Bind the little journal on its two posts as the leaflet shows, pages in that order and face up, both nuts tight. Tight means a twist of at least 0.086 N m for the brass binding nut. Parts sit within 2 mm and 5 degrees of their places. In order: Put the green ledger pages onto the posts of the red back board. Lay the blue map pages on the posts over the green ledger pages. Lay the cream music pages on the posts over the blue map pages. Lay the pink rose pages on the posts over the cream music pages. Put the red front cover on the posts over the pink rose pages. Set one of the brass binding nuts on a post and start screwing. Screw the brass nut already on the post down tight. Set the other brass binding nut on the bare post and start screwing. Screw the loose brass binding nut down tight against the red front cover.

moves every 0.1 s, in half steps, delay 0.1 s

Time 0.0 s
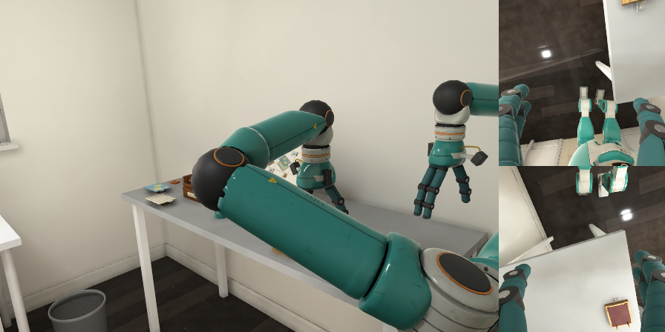C514 R607583453501600501411501454126t500425646i512574647m488574647e674539478 L533587445501600501588499547126t500575645i512426647m488426647e489542385

hold
R500496500 L500496500
R501484498e490506511 L500484500e497506507
R501468498e486502515 L501468498502500501500e494502513
R500458500502500501500e488488512 L500456500e497488510
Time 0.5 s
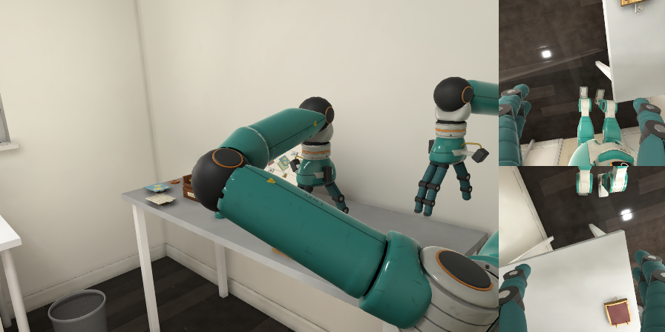C514 R607580453500600501411501454126t500425646i512574647m488574647e674539479 L533584444500600501588499547126t500575645i512426647m488426647e488543386

R501448498e488478506 L501446498e503476508
R502442496e490472502 L503440499502500501500e505472507
R501444498500500500500e495468497 L501444498e507466503
R500454500e498466495 L501454498e507464499
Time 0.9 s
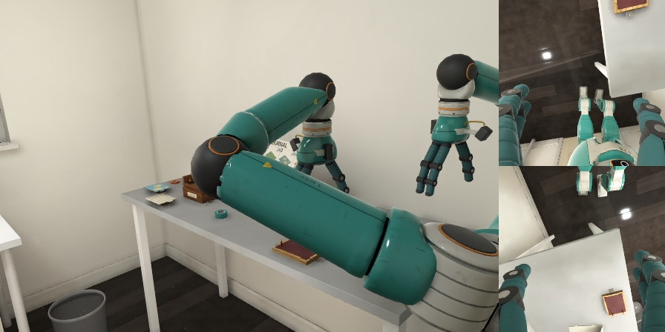C514 R607568453500600502411501454126t500425646i512574647m488574647e671535481 L533572444500600502588499547126t500575645i512426647m488426647e488539388

R500462500502500501500e501466494 L501460498e508464497
R500456500e503462490 L500454500e510460494
R501458498e503464490 L500458500e510462494
R501460498e502466487 L501462498e511464492
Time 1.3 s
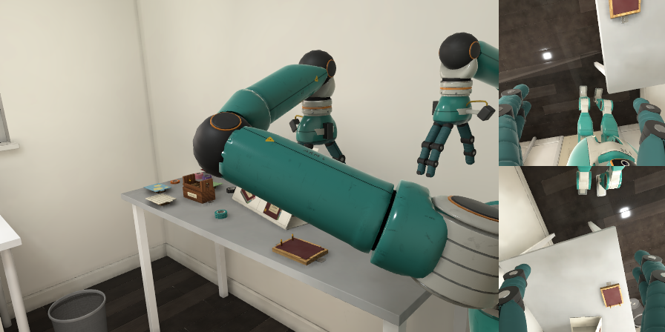C514 R607559453499600503411501454126t500425646i512574647m488574647e671527479 L533562444500600502588499547126t500575645i512426647m488426647e490530387

R500458500e505462485 L500456500502500501500e514460489
R500462500e504466482 L500462500e516462490
R500468500e504474482 L500470500e517468488
R498478504498500499500e505480480 L498480504498500499500e521474488
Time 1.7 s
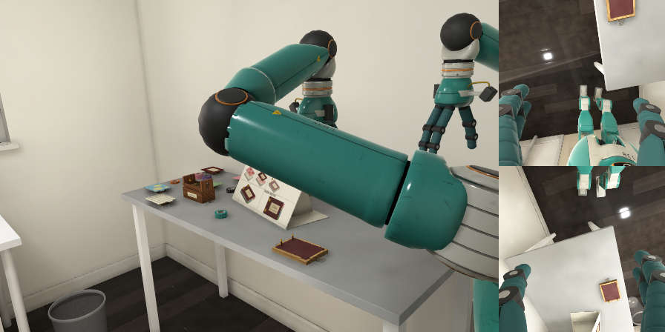C514 R607550452500600503411501454126t500425646i512574647m488574647e672520476 L533553444499600503588499547126t500575645i512426647m488426647e493522385

R497494505496500498500e503494484 L497496505496500498500e519486493
R497506505496500498500e498508495 L497508505496500498500e509504500
Re496514505 L498512504
R499500502
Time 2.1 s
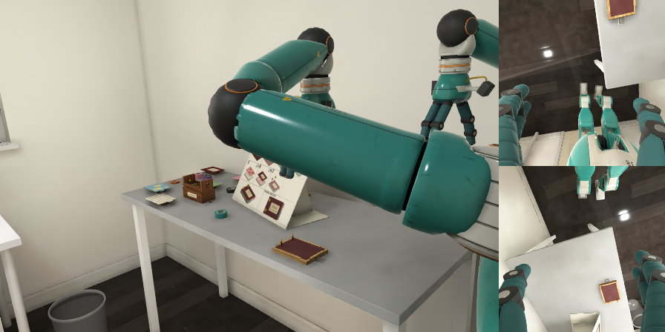C514 R607549453501600500411501454126t500425646i512574647m488574647e672518473 L533553445501600500588499547126t500575645i512426647m488426647e497519383

hold
hold
hold
B500501499
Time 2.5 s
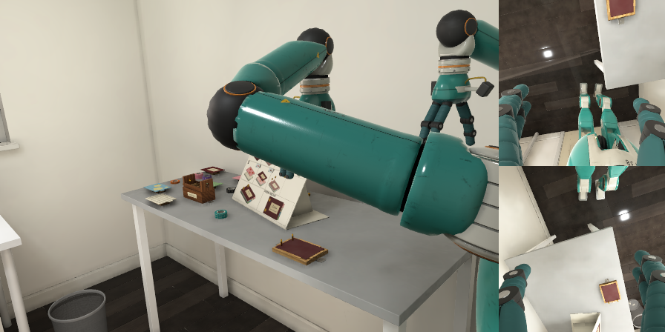C514 R607549453501600501411501454126t500425646i512574647m488574647e672519473 L533553445500600501588499547126t500575645i512426647m488426647e496520384

B501502498
B502504497
B502506495
B502507494
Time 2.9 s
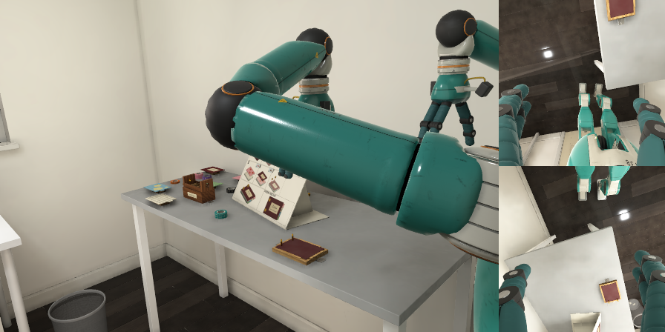C514 R606549453500600500411501454126t500425646i512574647m488574647e672519473 L532553445500600500589499546126t500575645i512426647m488426647e496520385

B502508493
B503509492
B504511490
B505512489
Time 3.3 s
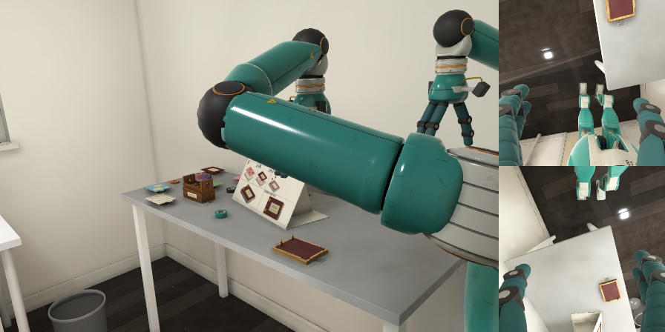C514 R604549453500600501410501456126t500425646i512574647m488574647e670519471 L530553446500600501590499544126t500575645i512426647m488426647e493519386

B505514488
B505515488
B505516486
B506517485
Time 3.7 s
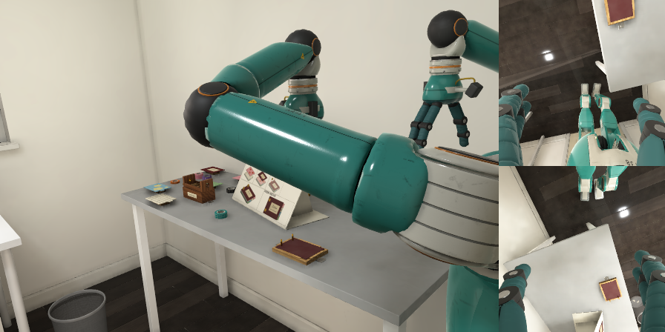C514 R601549452500600500409501460126t500425646i512574647m488574647e668519468 L527553449500600500591499541126t500575645i512426647m488426647e487519390

B507519483
B507520482
B507521481
B508523481
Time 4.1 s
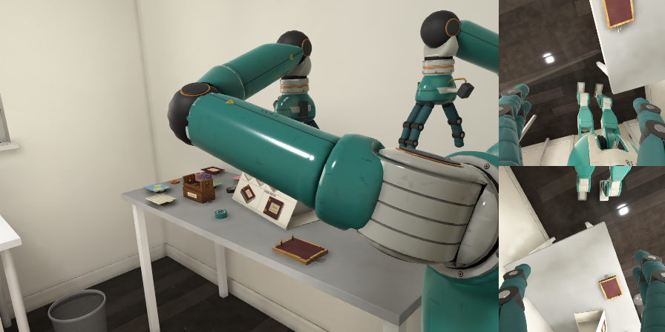C514 R597549452501600500407501464126t500425646i512574647m488574647e665519464 L523553452500600500593499536126t500575645i512426647m488426647e481519395

B508524480
B509525479
B509526477
B510527476
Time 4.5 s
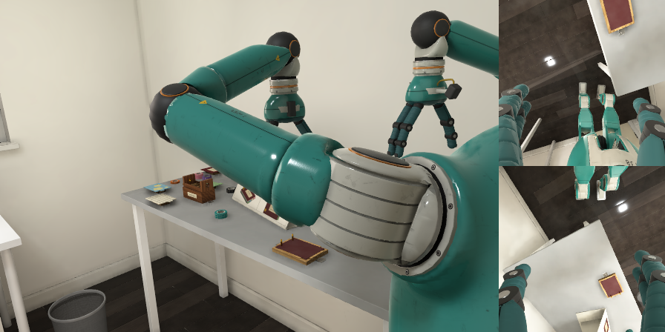C514 R592549451500600501405501470126t500425646i512574647m488574647e660519460 L518553456500600500595499530126t500575645i512426647m488426647e472519402

B510528475
B510529475
B511530474
B511531473
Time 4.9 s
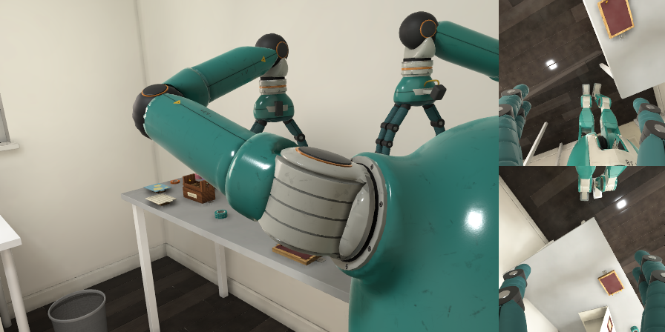C514 R586549451501600500403501478126t500425646i512574647m488574647e655519455 L512553462500600500597500523126t500575645i512426647m488426647e463519411

B512532472
B512532471
B512533470
B512534470
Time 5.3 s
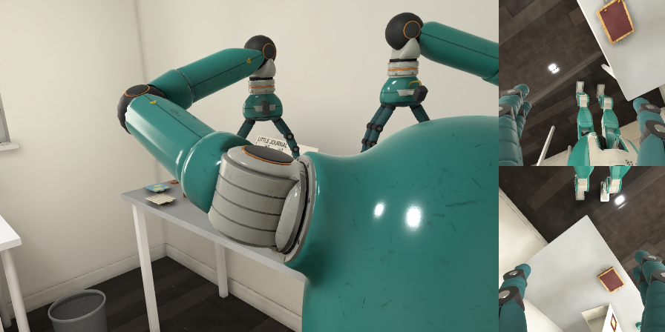C514 R579549452501600500401501486126t500425646i512574647m488574647e648519449 L506553469500600500599499514126t500575645i512426647m488426647e453519422

B513536469
B513537468
B513537468
B514537468
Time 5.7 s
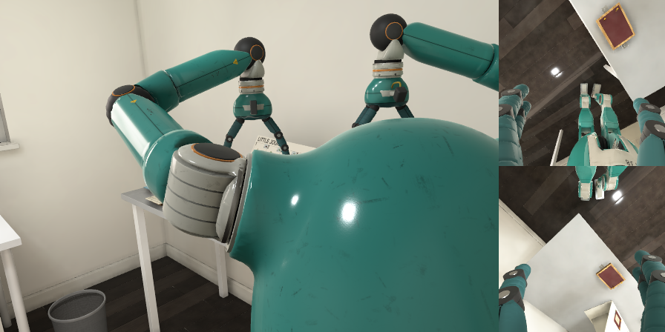C514 R571549453501600500400501495126t500425646i512574647m488574647e640519444 L501553477501600500600499505126t500575645i512426647m488426647e443519435

B514538467
B514538466
B514538466
B515539466
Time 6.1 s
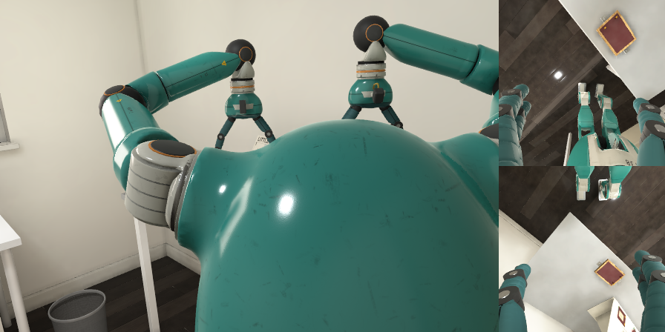C514 R563549456501600500400501506126t500425646i512574647m488574647e631519440 L496553486501600500600499495126t500575645i512426647m488426647e434519450

B515540465
B515540465
B515540465
B514540465
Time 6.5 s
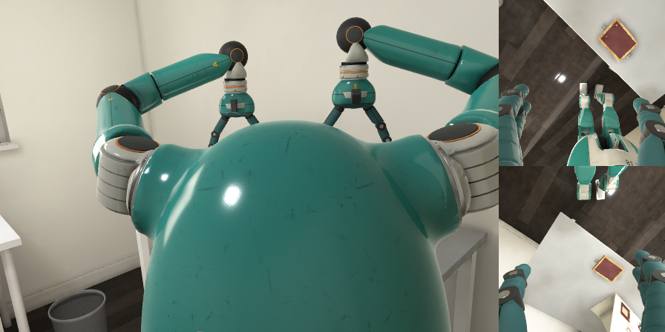C514 R555549459501600500401501516126t500425646i512574647m488574647e621519436 L491553496501600500599499484126t500575645i512426647m488426647e427519467

B515541464
B515542463
B515541464
B515541464
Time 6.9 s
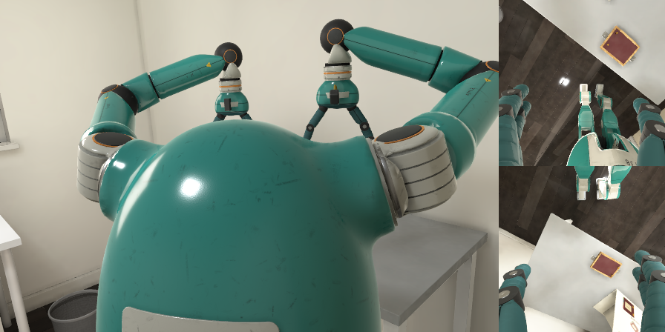C514 R548549463501600500404501527126t500425646i512574647m488574647e610519433 L488553507501600500596499474126t500575645i512426647m488426647e421519485

B515541464
B515541464
B515541464
B515541464
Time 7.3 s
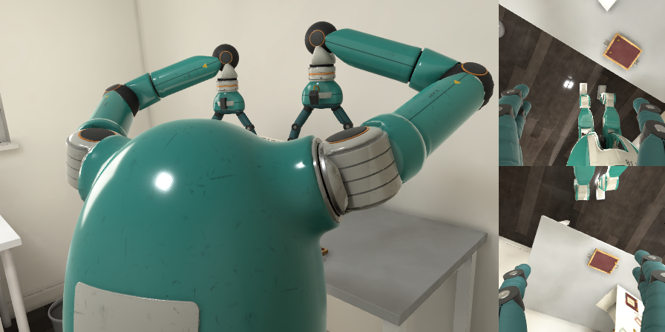C514 R540549468501600500407501537126t500425646i512574647m488574647e599519431 L486553518501600500593499463126t500575645i512426647m488426647e416519504

B515540464
B515540465
B515540465
B515540465
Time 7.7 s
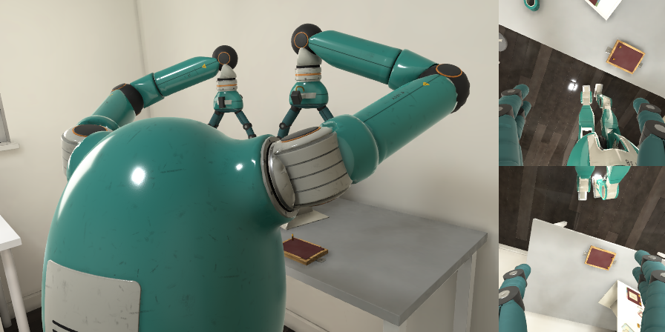C514 R534549473501600500412501547126t500425646i512574647m488574647e588519431 L485553529501600500589499454126t500575645i512426647m488426647e414519523

B515540465
B514539466
B514539466
B514538466
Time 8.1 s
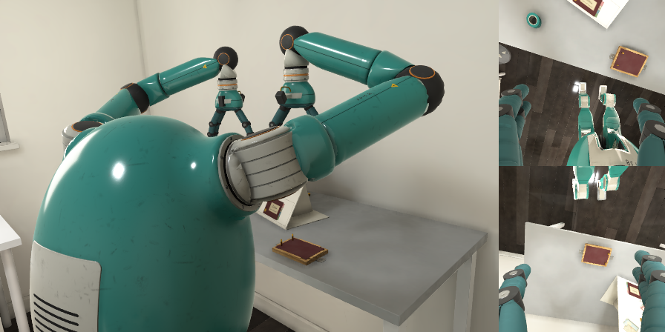C514 R528549480501600500417501556126t500425646i512574647m488574647e578519431 L485553541501600500583499444126t500575645i512426647m488426647e414519541

B514537467
B513537468
B513536469
B513535469
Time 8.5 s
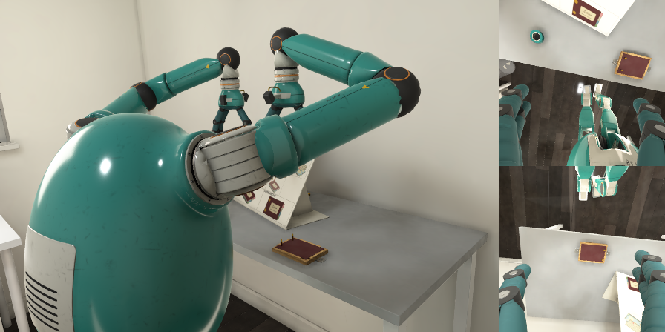C514 R523549486501600500423501564126t500425646i512574647m488574647e567519433 L486553551501600500577499436126t500575645i512426647m488426647e416519559

B513535469
B512535470
B512534471
B512532472
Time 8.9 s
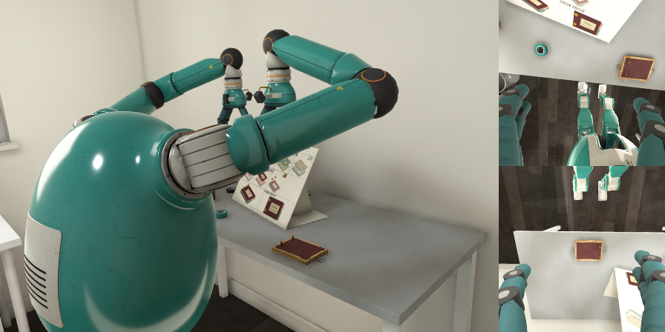C514 R519549493501600500429501571126t500425646i512574647m488574647e558519435 L488553560501600500571499430126t500575645i512426647m488426647e419519575

B512531472
B511531473
B510530474
B510529475
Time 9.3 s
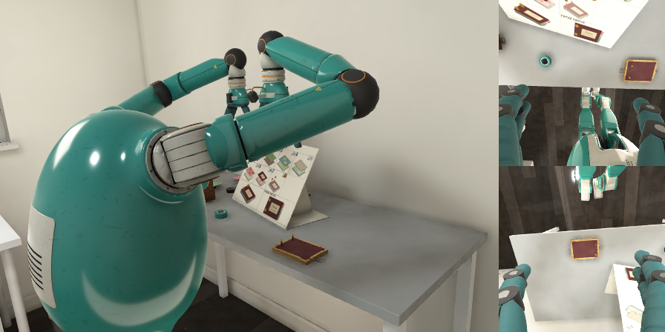C514 R516549498501600500435501576126t500425646i512574647m488574647e550519438 L491553569501600500565500424126t500575645i512426647m488426647e423519589

B510528475
B510526476
B509525478
B509525479
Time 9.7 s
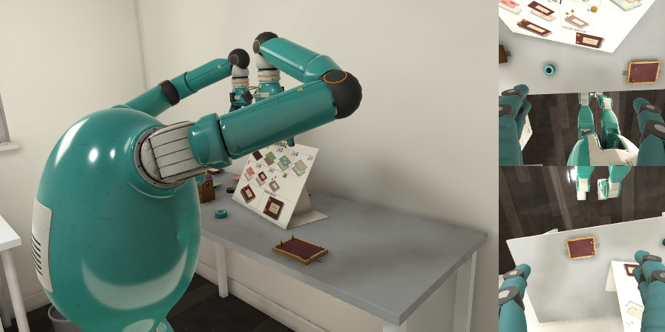C514 R513549504501600500441501581126t500425646i512574647m488574647e543519441 L494553576501600500559499419126t500575645i512426647m488426647e428519601

B508524480
B508522480
B507521481
B507520483
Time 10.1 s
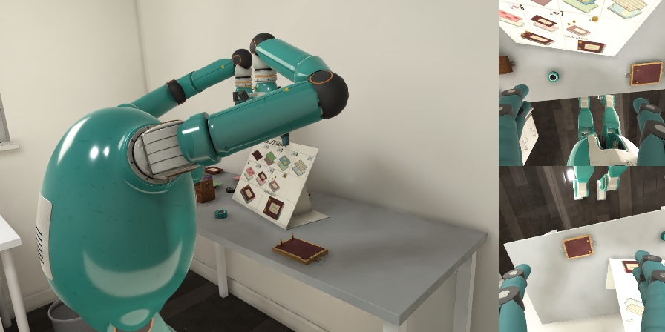C514 R512549509501600500446501584126t500425646i512574647m488574647e538519445 L497553581501600500554499416126t500575645i512426647m488426647e433519611

B506518484
B506517485
B506516486
B505515487
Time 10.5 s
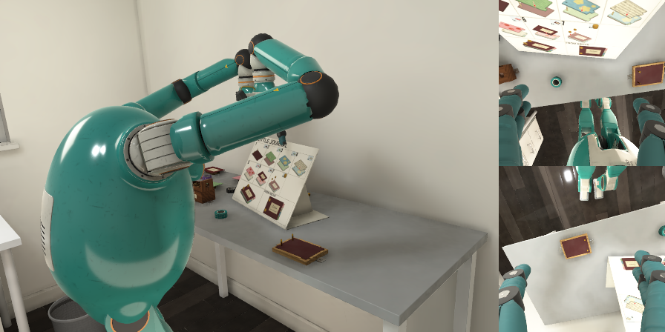C514 R511549512501600500450501587126t500425646i512574647m488574647e533519447 L499553586501600500550499413126t500575645i512426647m488426647e437519619

B504513489
B504512490
B504510491
B503509492
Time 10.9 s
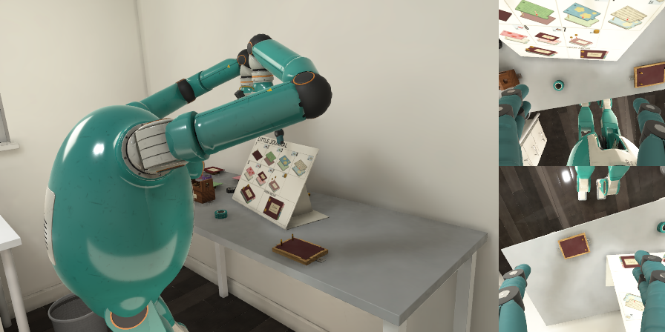C514 R510549515501600500453501588126t500425646i512574647m488574647e530519449 L501552589501600500547499412126t500575645i512426647m488426647e440519624

B503508493
B502506495
B501505496
B501503497
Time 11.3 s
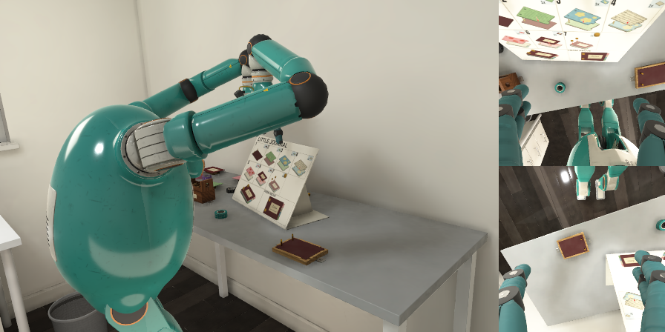C514 R510549517501600499455501589126t500425646i512574647m488574647e529519451 L502553591501600500546499411126t500575645i512426647m488426647e442519627

B501502498
hold
hold
hold
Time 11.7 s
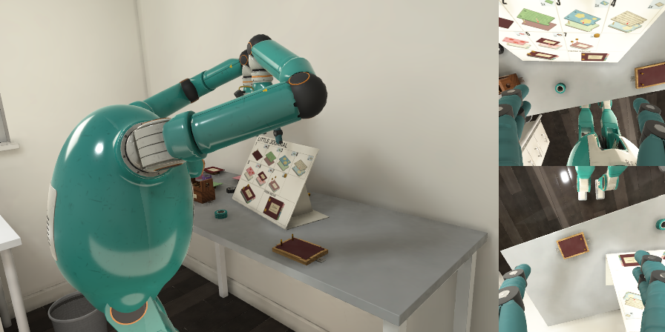C514 R510549517501600499455501589126t500425646i512574647m488574647e528519451 L503553591501600500545499411126t500575645i512426647m488426647e442519628

R505502480500508500500e493490473 L492508518500480500500t500498500i500502500m500502500e478486510
R515506458500516500500e485480441 L482520540500456500500t500490500i500510500m500510500e456472520
R520510437500524500500e474472413 L471528559500434500500t500488500i500512500m500512500e439476527
R525514421500530500500e468484402 L464538574502418501500t500489500i500511500m500511500e435496532
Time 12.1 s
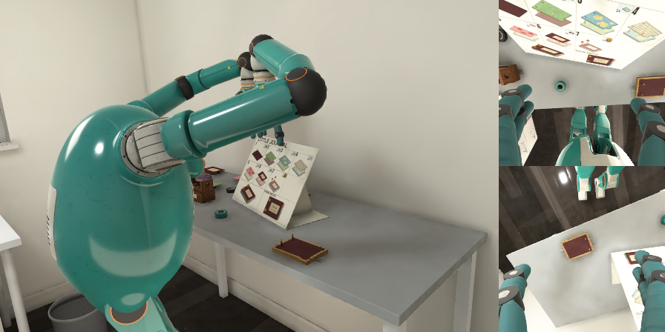C514 R512550511501600500463501593126t500425646i512574647m488574647e527516445 L500555597501600500563500423119t500569646i512433647m488433647e438516630

R532512405500532500500e461500392 L458542588502412501500t500492500i500504500m500504500
R535518393499534502500e451508385 L454550602499410502500t500495500i500504500m500504500
R535518389500534500500 L452552606499410502500t500502500i500502500m500502500
R536516387500534500500 L451550607502408501500t500496502i500509501m500509501
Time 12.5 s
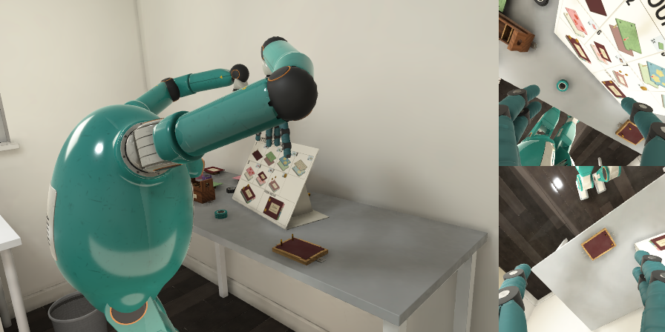C514 R518553490500600500487500599126t500425646i512574647m488574647e518515422 L491565617500600499598500478101t500559646i512440647m488440647e423518638

R534516390498534499500 L452550606502410501500t500499500i500502500m500502500
R535516395498534499500 L453552604502410501500t500492500i500506500m500506500
R531514408498532499500 L456552605502408501500t500500498i500498499m500498499
R525510426500530500500 L460552607499410502500t500496500i500504500m500504500
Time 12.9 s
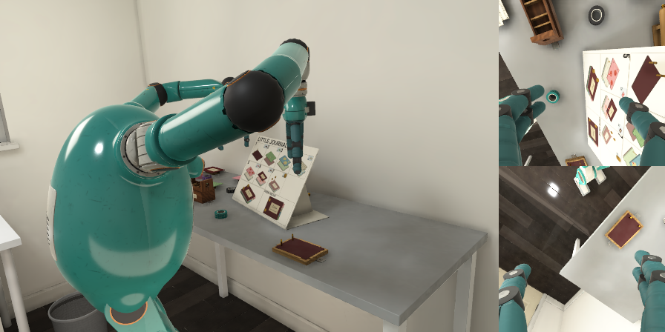C514 R526557466500600500512500599126t500425646i512574647m488574647e502516401 L480576639499600499589501545092t500555646i512446647m488446647e408522642

R518508447500524500500 L463554611499410502500t500503499i500497499m500497499
R511506466498518499500 L463558606502410501500i500498500m500498500
R506502483498510499500 L457564599502408501500
R502500495 L448570591500408500500
